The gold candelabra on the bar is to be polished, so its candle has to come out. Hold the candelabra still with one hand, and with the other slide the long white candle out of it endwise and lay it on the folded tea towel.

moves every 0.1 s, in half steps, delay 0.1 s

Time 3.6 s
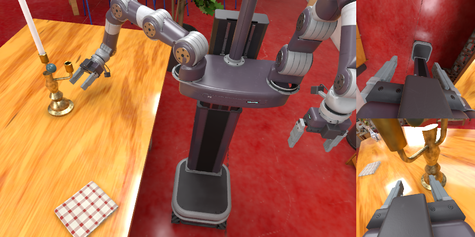C547 R389686471447535422419507558070e450605496 L600640360500600500401500510094e607545417

R442486505488502521500
R461488499493502516500
R481492496
R493494495499502504500
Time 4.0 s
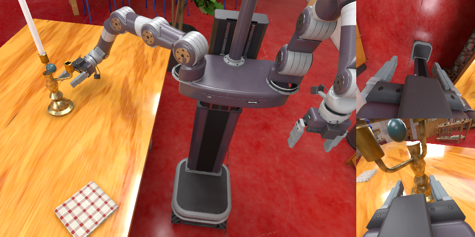C547 R378684473443521420419501558070e448619496 L600640360500600500401500510094e607545417

hold
hold
hold
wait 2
R504496497
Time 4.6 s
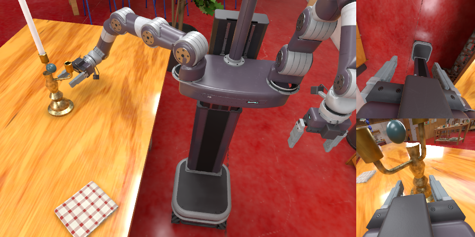C547 R378684473443521421419501559070e448619495 L600640360500600500401500510094e607545417

hold
hold
hold
R493502493
R481508487
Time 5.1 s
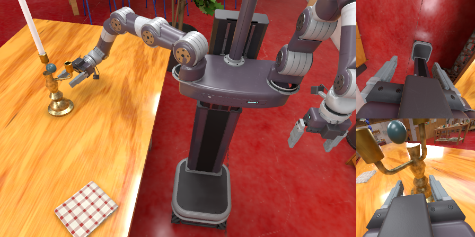C547 R377684472443521421419500559070e448619495 L601640360500600500401500510094e607545417

R466516474
R458518459
R460516453
R465512456
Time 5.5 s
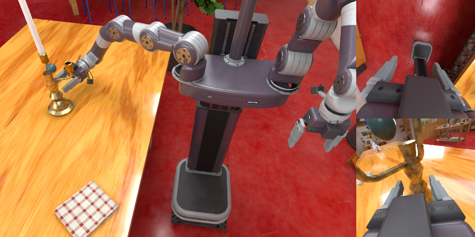C547 R369688465443521420419501558070e445627489 L600640360500600500401500510094e607545417

R477508466
R487504476
R494500489
hold
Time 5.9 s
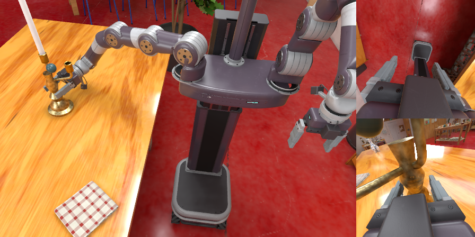C547 R365690459443521421419500558070e443629485 L600640359500600500401500510094e607545417

R502498500
R502498500500500500460
R502498498500500500460
R504498497500500500460
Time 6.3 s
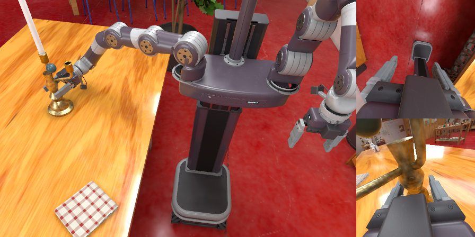C547 R365690459443521421419500558044e443630485 L601640360500600500401500510094e607545417

R502498500500500500460
R502496500500500498490
R502492500500500498490
R502486500500500498490
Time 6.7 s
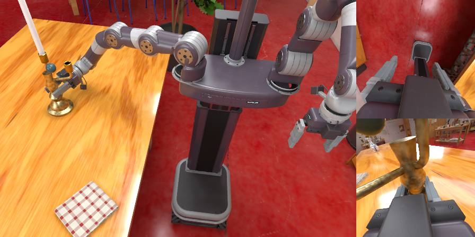C547 R365690459442521421419499559044e443629485 L600640360500600500401500510094e607546417

R502474500
R504464499
R504462501
R507466503
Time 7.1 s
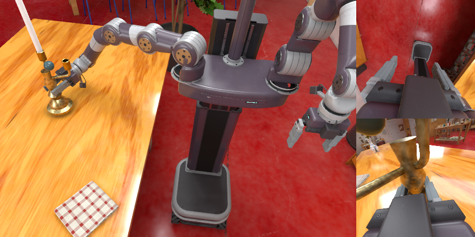C547 R364686459443521421419500559044e443624485 L600640359500600500401500510094e607545417

hold
hold
hold
hold
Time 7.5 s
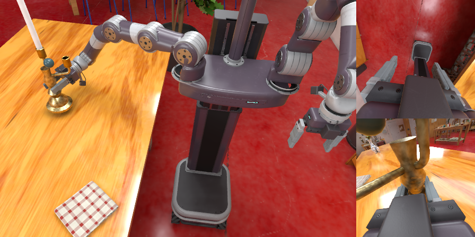C547 R364684459443521421419500559044e443623485 L600640360500600500401500510094e607545417

hold
hold
R506490501
R508488500
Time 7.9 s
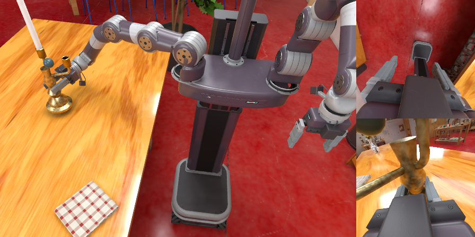C547 R364684459443521421419500559044e443623485 L600640359500600500401500510094e607545417

hold
hold
hold
R515492491
R526490479498498500500
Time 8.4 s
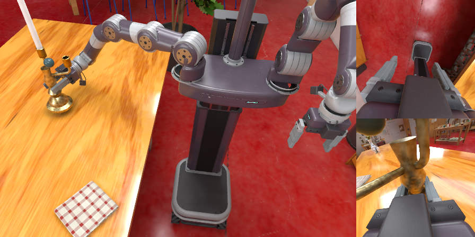C547 R365684459443521421419500559044e443622485 L600640359500600500401500510094e607545417

R542490463498494498500
R554490451500490498500
R564492439500482500500
R572492431498476500500
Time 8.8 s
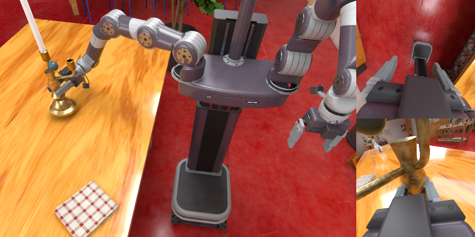C547 R372684452445521419417500556044e442615483 L600640360500600500401500510094e607545417

R576492430498476498500
R576492430500476498500
R578492430500474500500
R580492430498474500500
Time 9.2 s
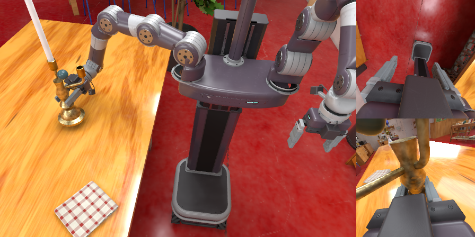C547 R387683437460521411409500541044e441610478 L600640359500600500401500510094e607545417

R579492432498474498500
R579492432498474498500
R579492432498476498500
R579494432500476498500
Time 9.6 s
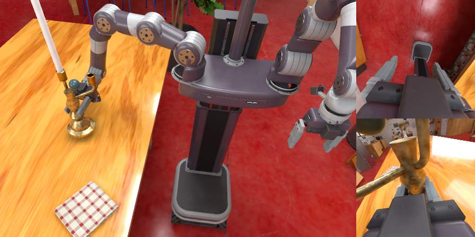C547 R405683419479521404402499521044e440606469 L600640359500600500401500510094e607545417

R579492434500474498500
R579492436498474498500
R579494436498474498500
R577494436500476498500
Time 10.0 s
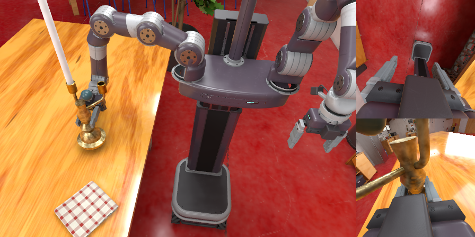C547 R421683404497521402400500503044e439604458 L600640359500600500401500510094e607545417

R572496441500480498500
R568498448498482498500
R552508464498488498500
R534516477500494500500
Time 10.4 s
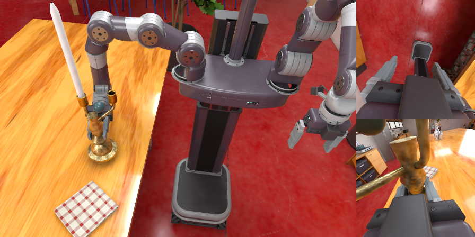C547 R434684391510521403401500489044e439605448 L600640359500600500401500510094e607545417

R521516492
R511512502
R505508505
R505504503
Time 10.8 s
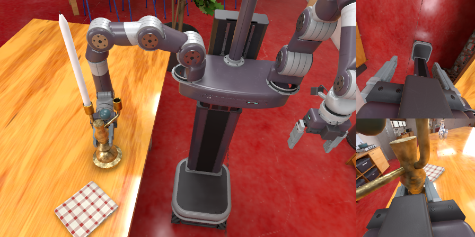C547 R437689388512521403401500488044e439608446 L600640359500600500401500510094e607545417

R504498501
hold
hold
hold
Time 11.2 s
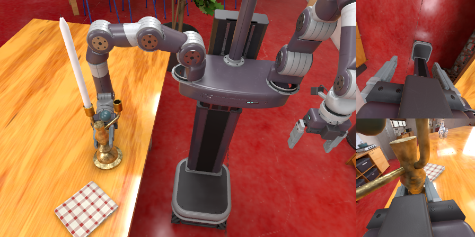C547 R437690388512521403401500488044e438609446 L600640359500600500401500510094e607545417

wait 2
R503496504 L487500505498504500470
R503498504 L465500509496510501500
R503500504 L439502512492516502500
R502504502502500498523 L417502514489522504500
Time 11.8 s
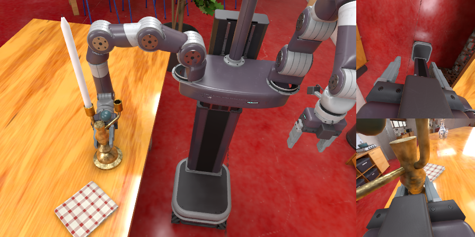C547 R437690388512521403401499488044e438610446 L595641360500600498401500515064e605545418

L401502517487524507500
L396502518483526507500
R502498502500500498500 L396502518481526510500
L396500518482526514500
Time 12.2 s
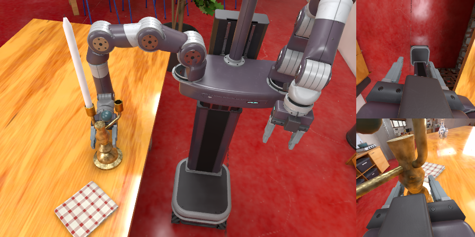C547 R437691388512521403401500488067e438610446 L573641364495599487406500533064e599545422

L396498520481526516500
R505496503 L396498520479526518500
R501494518 L394496522481524520500
R497490537 L391494525482524522500
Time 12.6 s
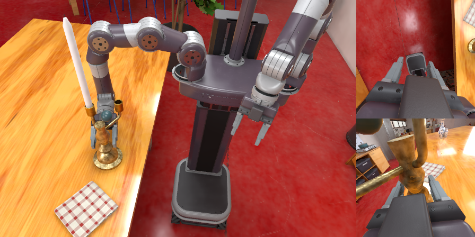C547 R437691389512521403401500488067e438610447 L549642368481595475414497551064e594545425

R492482565 L391494527482524524500
R488470586 L393492529483524526500
R484452589498502500500 L394492530481524526500
R481432581494504501500 L394492532481522526500
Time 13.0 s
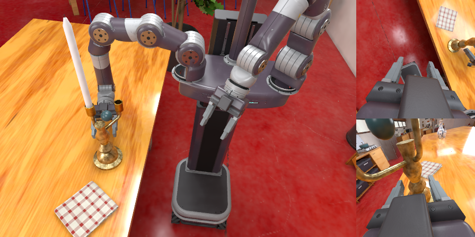C547 R435687402512521403401500488067e439607458 L528641372464588468424492564064e590546425

R478412557490508500500 L395492534485522527500
R480396534488514500500 L393494537485524527500
R485388515488514500500 L393496539483522526500
R489384504488514500500 L394496541483522526500
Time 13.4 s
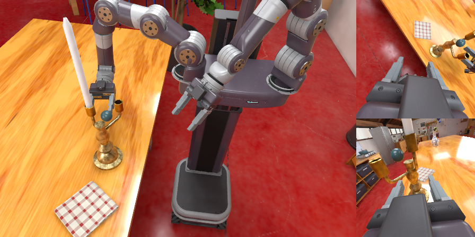C547 R430666416503514401400500497067e446589469 L502639381441573466439488579064e579551425

R491382498488512500500 L396500540483522526500
R497382493488510500500 L396502540485522527500
R502384489488510500500 L400506540485522527500
R506384489490510500500 L400508542483522526500
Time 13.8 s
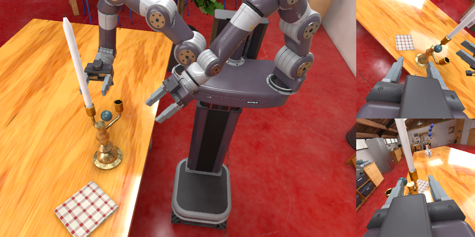C547 R429641415493507400400500507067e457571467 L478640389424556468455489588064e566559425

R508384490492508502500 L402512541481520526500
R513386491492506502500e568430481 L406514538481518526500
R515396495e566440483 L417516534482516524500
R516410497496502501500e561452486 L430516528483514519500
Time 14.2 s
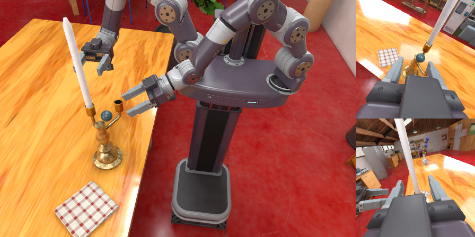C547 R430617413487501401401500513067e472555463 L457643398411538473469494595064e551572426

R514434499 L449512520487510515500
R510454500 L468506512492506512500
R506476501 L485502507495504507500
hold
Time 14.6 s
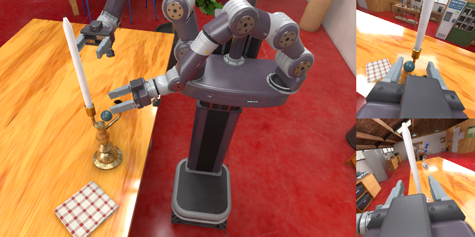C547 R432605413486501401401500514067e481549461 L446646402407527476476500597064e545579427

hold
hold
R504498499
hold
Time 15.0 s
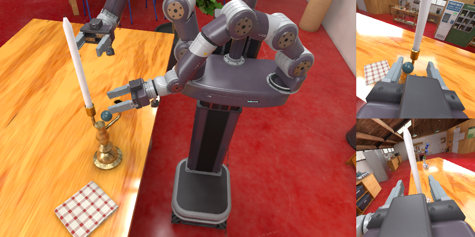C547 R432604413486500401401500514067e481549461 L446646402406526477476500597064e545579426

R502500500 L506498499
hold
hold
hold
R502498489 L493498495
